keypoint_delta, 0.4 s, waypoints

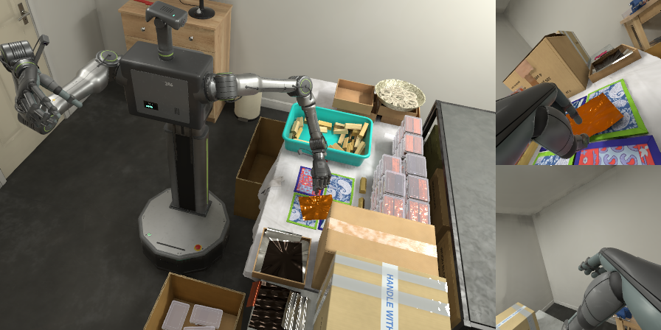R -454 700 873, 79 54 -29, -8 -38 -92, 114, tips 18 -13 147, 25 124 148, 5 125 149, -15 125 145, -33 123 122. L 457 1543 1360, 3 93 -35, -8 36 93, 10, tips 18 -36 148, 18 -76 149, 8 -52 88, -12 -48 79, -26 -47 71. Camera 2360, 5 71 70, 100 -7 0

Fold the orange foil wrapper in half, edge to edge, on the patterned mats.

R501500500500500499500500499 L511534499501499499500503507t500500500i500500500m500500499r499500500l501501499
